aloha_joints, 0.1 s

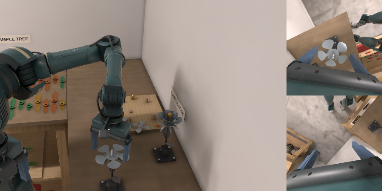R joints 127 41 -99 107 -59 97 -114, 387 -153 1241, 0 0 -100, 0 100 0, 110. L joints 106 49 -100 109 -77 86 -27, 432 193 1105, -1 -6 -100, -100 -8 1, 102. Torso joints 484. Base. Camera 826 -404 1800, -37 75 -55, 88 48 6
[1.853, 0.858, -1.749, 1.897, -1.348, 1.504, -0.472, 0.92, 2.209, 0.713, -1.724, 1.869, -1.034, 1.689, -1.991, 1.00, 0.484, 0.000, 0.000, 0.000]

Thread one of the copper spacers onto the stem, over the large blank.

[1.899, 0.912, -1.714, 1.908, -1.302, 1.575, -0.537, 0.92, 2.210, 0.711, -1.724, 1.869, -1.033, 1.689, -1.990, 1.00, 0.484, 0.000, 0.000, 0.000]
